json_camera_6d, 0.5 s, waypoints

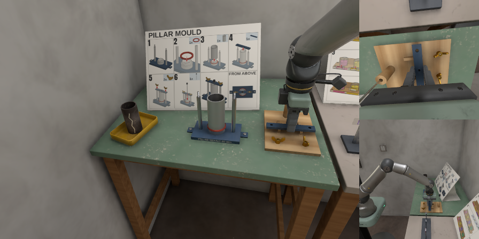R 329 16 661, 11 82 57, -28 57 -77, 21. Camera 460, -11 -82 -57
{"arm": {"position": [0.329, 0.016, 0.661], "rotation": [0.953, 0.074, -0.295, -0.283, 0.572, -0.770], "gripper": 0.021}}

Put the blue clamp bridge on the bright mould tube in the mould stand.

{"arm": {"position": [0.328, 0.006, 0.655], "rotation": [0.952, 0.072, -0.296, -0.283, 0.571, -0.770], "gripper": 0.000}}
